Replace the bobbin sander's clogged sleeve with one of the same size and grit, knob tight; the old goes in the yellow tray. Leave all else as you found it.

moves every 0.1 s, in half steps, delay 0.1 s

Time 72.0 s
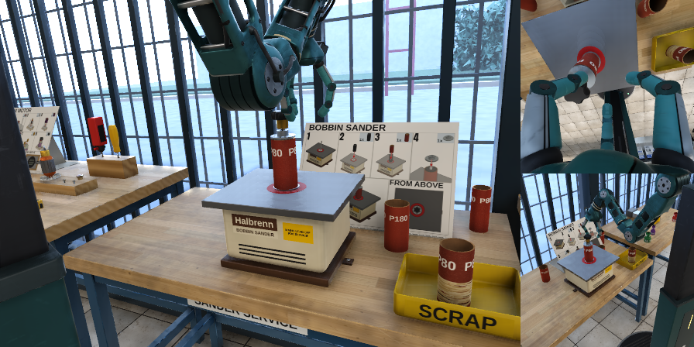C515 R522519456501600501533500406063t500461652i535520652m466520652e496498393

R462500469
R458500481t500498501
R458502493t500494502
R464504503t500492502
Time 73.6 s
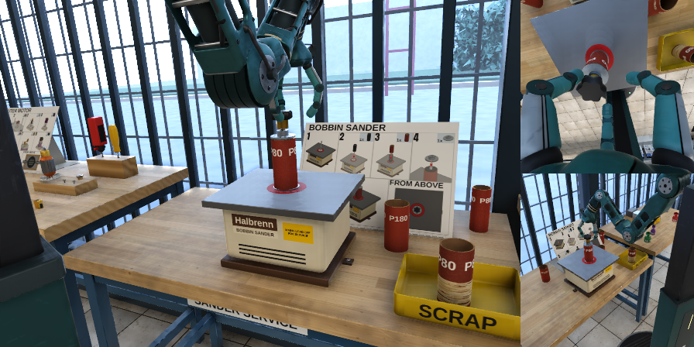C515 R516520460500600500534500406070t500451653i535520652m466520652e494497396

R520500471t500510499
R509500464t500511498
R495500461t500513498
R478500460t500513498
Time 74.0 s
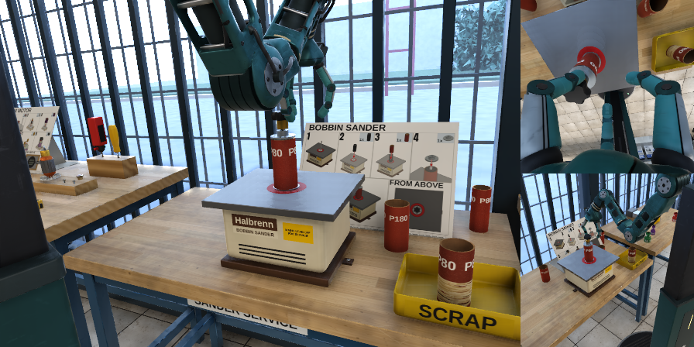C515 R522520456501600501533500406067t500456653i535520652m466520652e496498393

R463500466
R455498476
R454500491t500496501
R459502502t500493502
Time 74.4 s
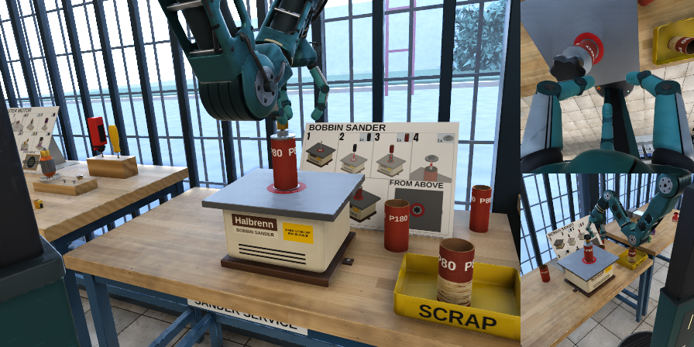C515 R515519449501600500533500406057t500469650i535520652m466520652e493501389

R468504513t500491502
R473504521t500489503
R480502529t500486503
R489502535t500484503
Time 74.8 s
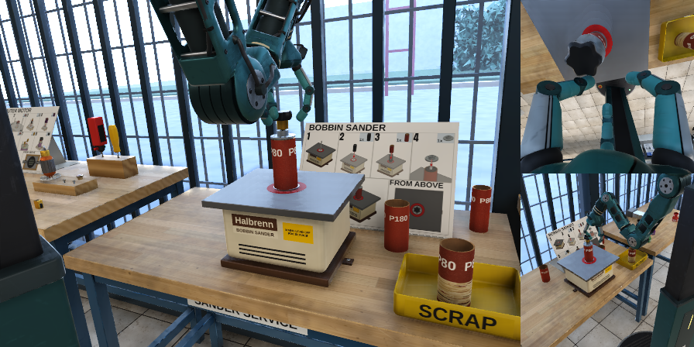C515 R509520451500600500534500406058t500469650i535520652m466520652e489502389

R502502538t500485502
R516502537t500489501
R528502530
R533500520t500499500
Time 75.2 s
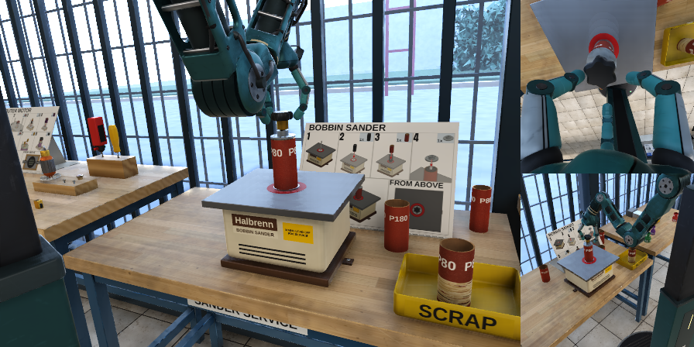C515 R509520458500600500535499406069t500452653i535520652m466520652e490500393

R533498508t500502500
R531500500t500504500
R531500493t500507500
R528500485t500508500
